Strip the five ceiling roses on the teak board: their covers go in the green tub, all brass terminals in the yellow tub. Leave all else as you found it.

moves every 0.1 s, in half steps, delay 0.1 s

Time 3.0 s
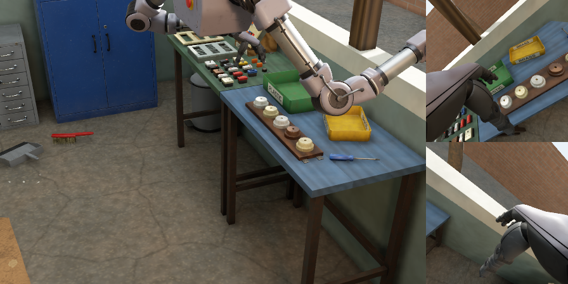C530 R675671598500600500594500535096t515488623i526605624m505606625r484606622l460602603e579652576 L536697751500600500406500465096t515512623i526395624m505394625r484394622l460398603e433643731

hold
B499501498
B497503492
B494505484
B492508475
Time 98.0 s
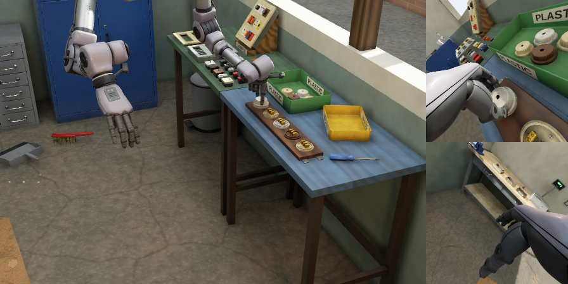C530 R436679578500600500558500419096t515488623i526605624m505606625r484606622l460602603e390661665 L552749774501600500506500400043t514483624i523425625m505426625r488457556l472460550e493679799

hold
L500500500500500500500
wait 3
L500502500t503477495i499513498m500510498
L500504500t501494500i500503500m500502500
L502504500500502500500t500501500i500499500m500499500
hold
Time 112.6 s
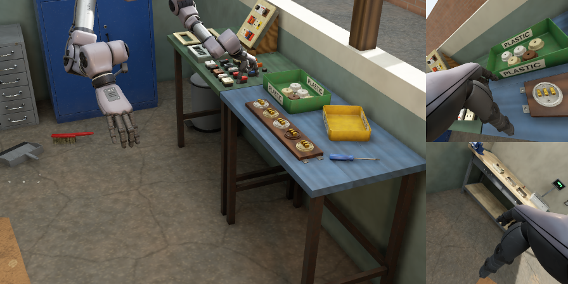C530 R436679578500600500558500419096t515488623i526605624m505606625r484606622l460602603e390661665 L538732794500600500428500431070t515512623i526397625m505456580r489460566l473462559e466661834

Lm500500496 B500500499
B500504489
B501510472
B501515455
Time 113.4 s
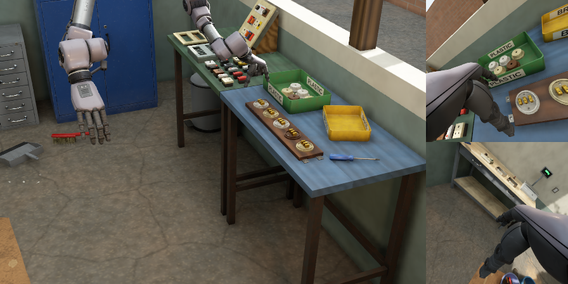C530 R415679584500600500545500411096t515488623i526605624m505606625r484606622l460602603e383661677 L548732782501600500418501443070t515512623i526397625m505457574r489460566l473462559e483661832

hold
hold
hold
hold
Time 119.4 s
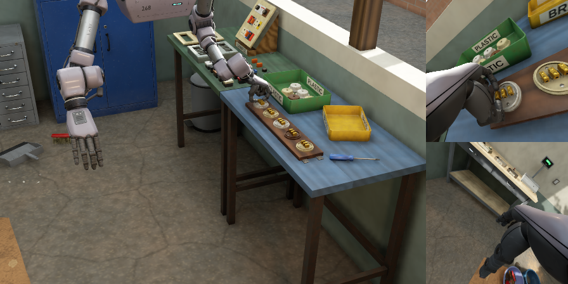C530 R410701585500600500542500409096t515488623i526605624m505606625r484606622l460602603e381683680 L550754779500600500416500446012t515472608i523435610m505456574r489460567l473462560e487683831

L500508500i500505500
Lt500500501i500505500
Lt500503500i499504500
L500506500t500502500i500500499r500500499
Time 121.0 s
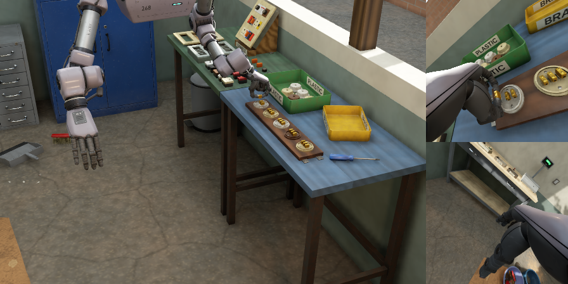C530 R410701585500600500542500409096t515488623i526605624m505606625r484606622l460602603e381683680 L551748778500600500413500451003t515466608i522441611m505456565r488459557l473461553e487681834

L544456465498514501500
L573474446500512500500
L592486431502510499500
L600496424500508500500
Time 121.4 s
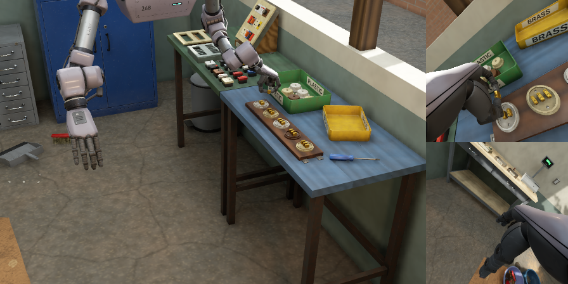C530 R410702585500600500542500409096t515488623i526605624m505606625r484606622l460602603e381683680 L562740770500600500409500459003t515466608i522441610m505455563r488458556l472461551e500681835

L597500422500510500500
L596500425500512500500
L598500424500514500500
L600498424499514498500
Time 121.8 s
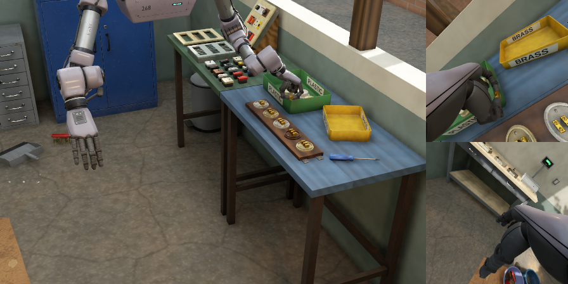C530 R410702585500600500542500409096t515488623i526605624m505606625r484606622l460602603e381683680 L586740751499600500405499468003t515466608i522441610m505455563r488458556l472461551e526688817

L600498424499514498500
L596500425499514498500
L598502424499514498500
L597502423500514500500t503481490i498522483m500500499r500499499l500499499
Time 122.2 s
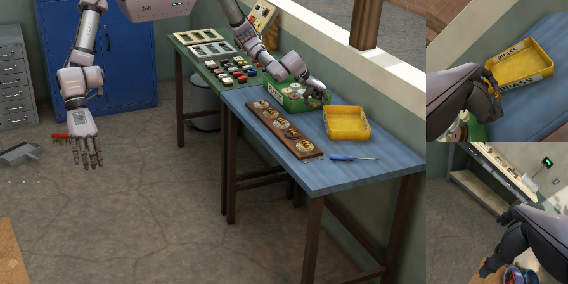C530 R410701585500600500542500409096t515488623i526605624m505606625r484606622l460602603e381683680 L605740737500600500403500477003t515466608i522441610m505455563r488458556l472461551e536690803

L599500422500516500500
L595500423499516498500
L598508424499522498500
L591518428499528498500
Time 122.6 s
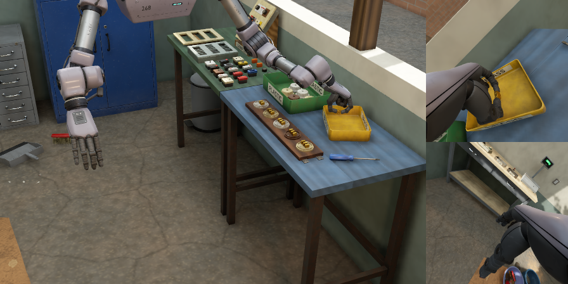C530 R410702585500600500542500409096t515488623i526605624m505606625r484606622l460602603e381683680 L627740720499600500401499489003t515467608i522441610m505455562r488457555l472460550e545689781

L563546449499526498500
L529572472499520498500
L507576490
L498564496498504496500
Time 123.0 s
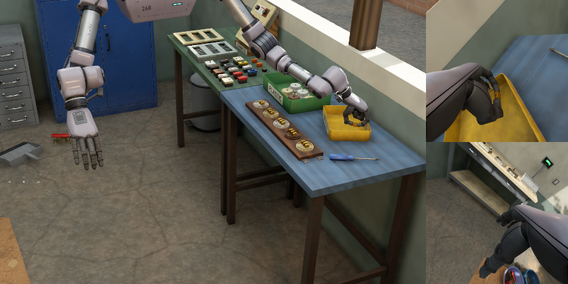C530 R410702585500600500542500409096t515488623i526605624m505606625r484606622l460602603e381683680 L639750711498600500400498505003t515467608i522441610m505455562r488457555l472460550e550684761

L497546499
L496528500
L498514501500500500500
hold
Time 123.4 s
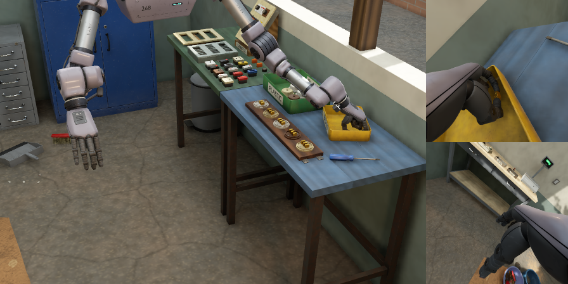C530 R410702585500600500542500409096t515488623i526605624m505606625r484606622l460602603e381683680 L638759711499600500400499506003t515467608i522441610m505455562r488457555l472460550e550682755

hold
hold
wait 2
Lt502490495i499512492
Lt499500500i500501500
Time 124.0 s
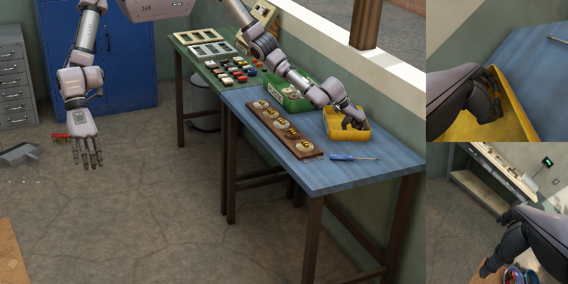C530 R410702585500600500542500409096t515488623i526605624m505606625r484606622l460602603e381683680 L638759711500600500400500506003t515467608i522441610m505455562r488457555l472460550e550682755

L500500500500498500500t500501500i500499500
L500498500
L499486498t501501500i500499500
L500472500i500499500
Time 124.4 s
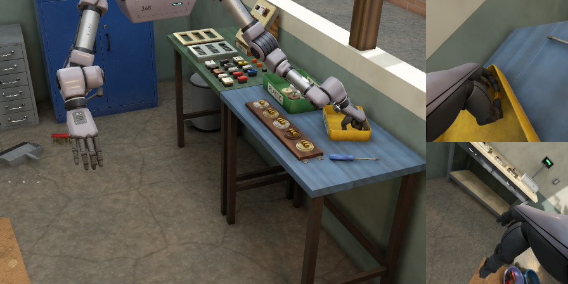C530 R410701585500600500542500409096t515488623i526605624m505606625r484606622l460602603e381683680 L638758711500600500400500505006t514468608i522439611m505455562r488457555l472460550e550682756

L501456502t500505500i500495500m500500501r500500501
L497444503500496500500t501506500i501494499m500501505r500502505l500501504
L480436515500484500500t501504500i501496499m500502507r500503506
L457438532500474500500t501500500i500499499m500501507r500502507l500501504
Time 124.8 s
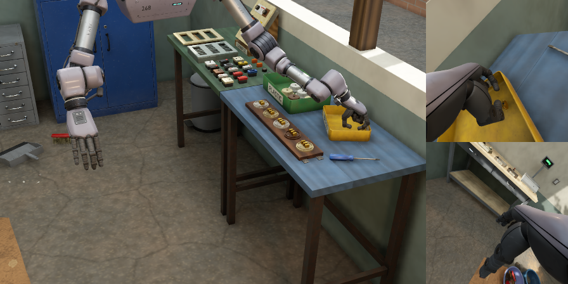C530 R410702585500600500542500409096t515488623i526605624m505606625r484606622l460602603e381683680 L638750711500600500400500504012t515472608i523435611m505456564r488458557l472460551e550684761

L429462553501476502500m500500506r500501505l500501504
L410486568501482502500i500501500m500499504r500500504l500501504
L400500575501484502500m500500503l500501504
L397502578501484502500
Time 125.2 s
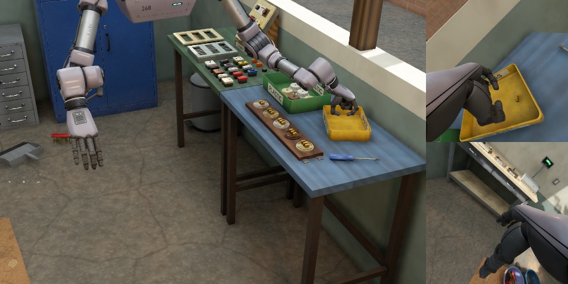C530 R410701585500600500542500409096t515488623i526605624m505606625r484606622l460602603e381683680 L625741721500600500401500488012t516473608i523434610m505457573r489460565l473462557e545690780

L398502575501484502500m500500501
L401502574501486502500
L400502575501488502500
L400502576501490502500
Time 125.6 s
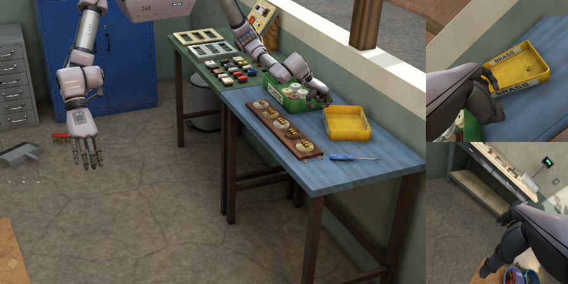C530 R410701585500600500542500409096t515488623i526605624m505606625r484606622l460602603e381683680 L603740737500600500403500476012t516472608i523434610m505457574r489460566l473462560e535691802

L400502576501490502500
L398502575501486502500
L400504575501484502500
L400504575501486502500
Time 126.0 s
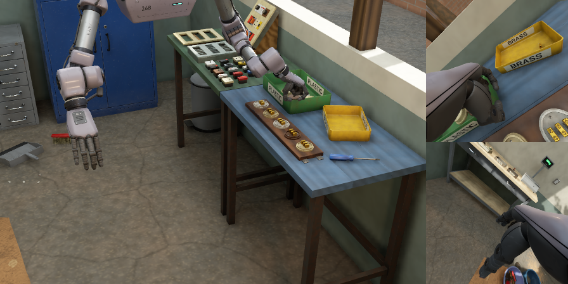C530 R410702585500600500542500409096t515488623i526605624m505606625r484606622l460602603e381683680 L579740755500600500406500467012t516472608i523434610m505457574r489460566l473462560e517688823

L400504575501486502500
L404508570500486500500
L419524560500486500500
L442540543501486502500
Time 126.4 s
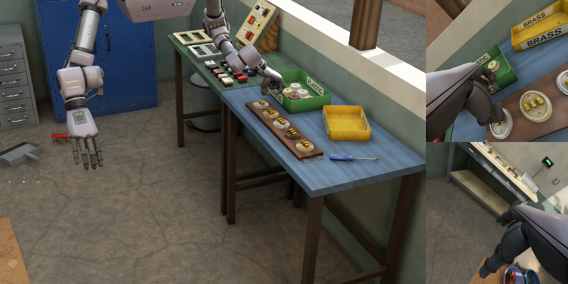C530 R410702585500600500542500409096t515488623i526605624m505606625r484606622l460602603e381683680 L560741769500600500409500458012t516472608i523434610m505457574r489460566l473462560e499684831

L469550524501482502500
L490550507500480500500
L499538498
L500526500500496500500
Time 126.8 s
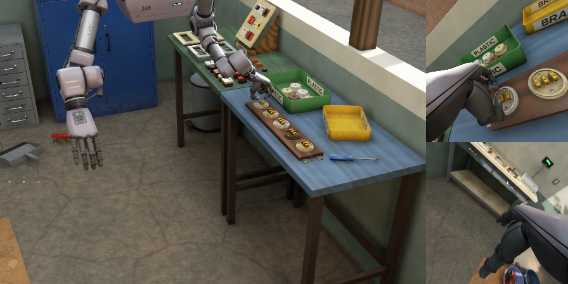C530 R410702585500600500542500409096t515488623i526605624m505606625r484606622l460602603e381683680 L552751775500600500415500447012t516472608i523434610m505457574r489460566l473462560e488684830

L501512502
hold
hold
hold
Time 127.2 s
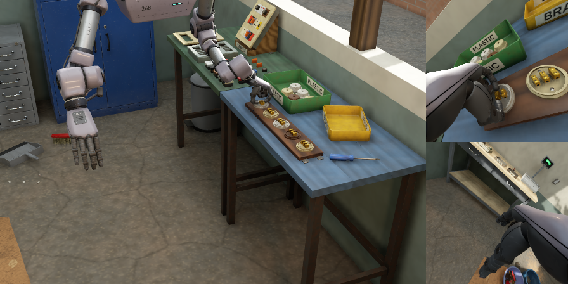C530 R410702585500600500542500409096t515488623i526605624m505606625r484606622l460602603e381683680 L552754775500600500416500446012t516472608i523434610m505457574r489460566l473462560e488685828

L500504500t500499500i500502500
L500508500t500496500i500505500
L500508500i500505500
Lt500496500i500505500
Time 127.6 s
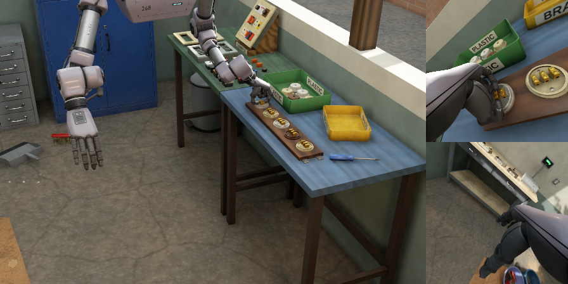C530 R410702585500600500542500409096t515488623i526605624m505606625r484606622l460602603e381683680 L552755775500600500416500446009t516471608i522437609m505457574r489460566l473462560e488685828

Lt500502500i500504500
Li500500501
Lt501493497i500507496m500500498r500500499l500500499
Lt502483492i499513491m500500497r500500497l500500497
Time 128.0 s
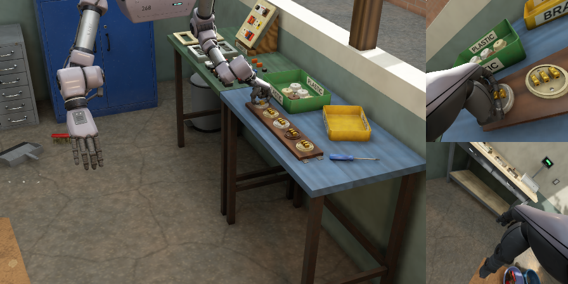C530 R410702585500600500542500409096t515488623i526605624m505606625r484606622l460602603e381683680 L552755775500600500416500446007t515471608i522441609m505457574r489460566l473462560e488685828

Lt503478489i498519487m500500497
Lm500500497r500500497l500500498
L498498501t504479490i499519488m500500497r500500497l500500498
L498492501t504479489m500500497l500500498
